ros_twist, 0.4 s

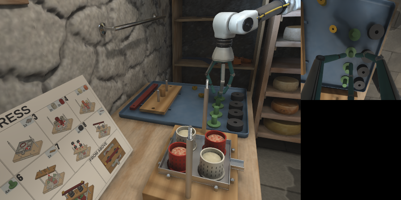R 418 -413 78, 0 0 -100, -92 39 0, 33, tips 0 -23 200, 20 12 199, -19 11 199. Base. Camera 432 450 453, 31 -85 -43, -95 -31 -6

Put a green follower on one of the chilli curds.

twist: {linear: {x: 0.001, y: 0.000, z: -0.003}, angular: {x: 0.01, y: 0.01, z: 0.01}}
gripper: {position: 0.033}
thumb: {thumb_x: 0.000, thumb_y: 0.000, thumb_z: 0.000}
index: {index_x: 0.000, index_y: 0.000, index_z: 0.000}
middle: {middle_x: 0.000, middle_y: 0.000, middle_z: 0.000}
cmd_vel: {linear: {x: 0.000, y: 0.000}, angular: {z: 0.000}}
